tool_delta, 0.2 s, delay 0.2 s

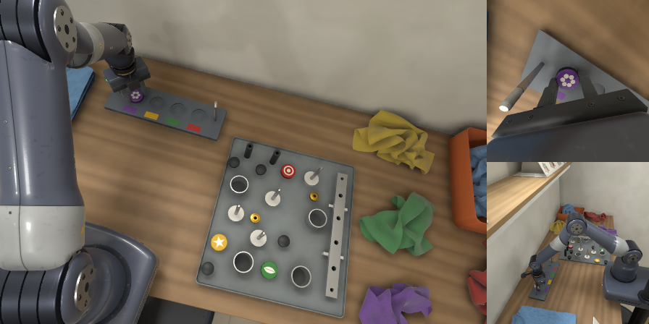R -251 782 530, 0 100 0, 84 0 55, 42. Base. Camera 812, 10 92 38, 99 -11 0

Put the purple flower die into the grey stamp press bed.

R500500501500500500515 B500500500
